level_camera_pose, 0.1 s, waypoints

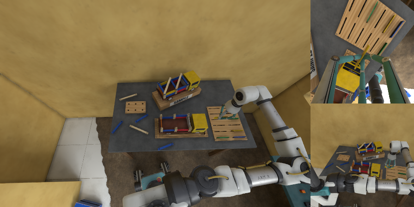R 451 850 372, 0 100 1, 3 1 -100, 0, tips 0 -9 199, 4 3 199, -5 4 199. Base. Camera 1811, -1 87 50, 100 1 0
R613712343500600501503501400000t500500500i500500500m500500500 B500500500

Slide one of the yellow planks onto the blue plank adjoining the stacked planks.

R587703345500600500503500400000t500511496i489492494m512492495 B500499500
